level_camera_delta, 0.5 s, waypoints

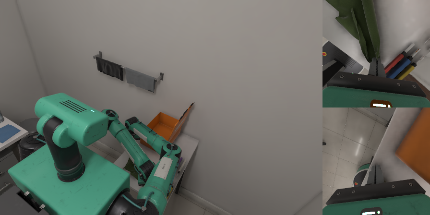R -102 1042 893, -1 100 1, 99 1 10, 2. L 35 1037 587, 8 99 14, 99 -10 9, 2. Base. Camera 1063, 6 61 79, 99 -10 0

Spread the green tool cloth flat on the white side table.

R499503502501499499528 L502505500500499500528 B500500500
